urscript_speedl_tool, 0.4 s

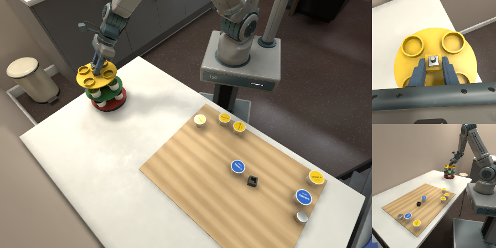R -387 553 636, -55 77 -32, -51 0 86, 27. Base. Camera 743, -2 84 54, 100 3 0

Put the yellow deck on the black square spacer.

speedl(in_tool([-0.017, 0.000, 0.021, 0.00, 0.00, 0.00]), a=5)
rq_move(215)
set_base([0.000, 0.000, 0.000])
